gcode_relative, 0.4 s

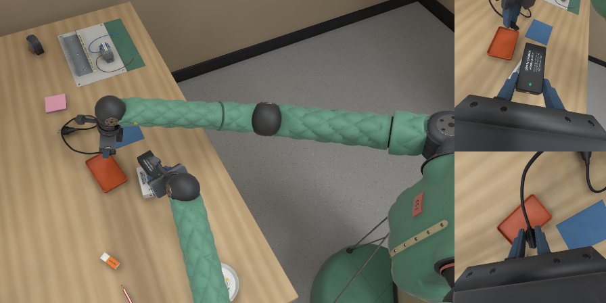R 1118 -136 93, 26 9 -96, 28 -96 -1, 20. L 917 -62 124, 53 -52 -67, -70 -71 0, 50. Camera 646 519 1205, 6 -54 -84, -99 -15 3

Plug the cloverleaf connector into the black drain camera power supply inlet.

T1 G91 G1 X-12.2 Y-24.1 Z6.9 A0.0 B0.3 C-15.9 S0.0
T2 G91 G1 X9.1 Y-8.7 Z-3.4 A-0.4 B0.3 C-0.5 S39.9
